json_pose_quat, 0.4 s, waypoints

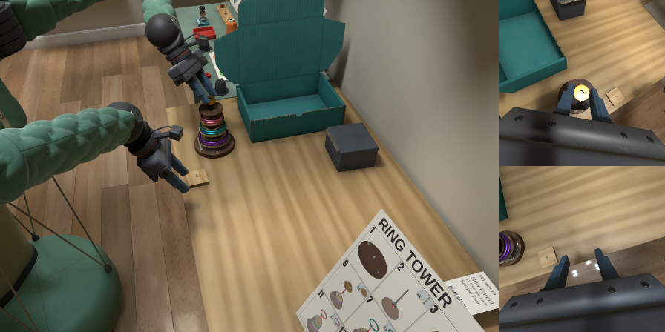R 661 -16 125, 46 16 -87, 32 -95 0, 48. L 656 264 177, 56 -16 -81, -26 -96 1, 29. Base. Camera 963 -679 816, -15 72 -68, 98 18 -2
{"right": {"position": [0.661, -0.016, 0.125], "rotation": [0.041, -0.954, -0.159, -0.251], "gripper": 0.048}, "left": {"position": [0.656, 0.264, 0.177], "rotation": [0.044, 0.943, -0.126, 0.305], "gripper": 0.029}, "base": [0.000, 0.000, 0.000]}

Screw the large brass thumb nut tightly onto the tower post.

{"left": {"position": [0.657, 0.264, 0.176], "rotation": [0.095, 0.909, -0.281, 0.293], "gripper": 0.001}}
